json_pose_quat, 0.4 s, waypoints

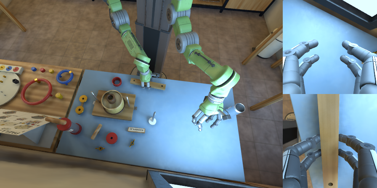R 327 130 33, -3 17 -99, 98 18 0, 30, tips 18 -23 146, 18 23 146, -18 23 146, -18 -23 146. L 533 490 240, 48 16 -86, 58 -80 17, 49, tips 18 32 147, 18 -32 147, -18 -32 147, -18 32 147. Base. Camera 776 269 909, -37 -16 -91, -39 92 0
{"right": {"position": [0.327, 0.130, 0.033], "rotation": [0.067, -0.637, -0.766, -0.054], "gripper": 0.030, "thumb": [0.018, -0.023, 0.146], "index": [0.018, 0.023, 0.146], "middle": [-0.018, 0.023, 0.146], "ring": [-0.018, -0.023, 0.146]}, "left": {"position": [0.533, 0.490, 0.240], "rotation": [0.000, 0.912, 0.316, 0.261], "gripper": 0.049, "thumb": [0.018, 0.032, 0.147], "index": [0.018, -0.032, 0.147], "middle": [-0.018, -0.032, 0.147], "ring": [-0.018, 0.032, 0.147]}, "base": [0.000, 0.000, 0.000]}

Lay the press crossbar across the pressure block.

{"right": {"position": [0.401, 0.076, 0.143], "rotation": [0.068, -0.627, -0.774, -0.055], "gripper": 0.015, "thumb": [0.018, -0.006, 0.140], "index": [0.018, -0.003, 0.136], "middle": [-0.018, -0.002, 0.136], "ring": [-0.018, 0.002, 0.136]}, "left": {"index": [0.018, -0.032, 0.146], "middle": [-0.018, -0.032, 0.146]}}
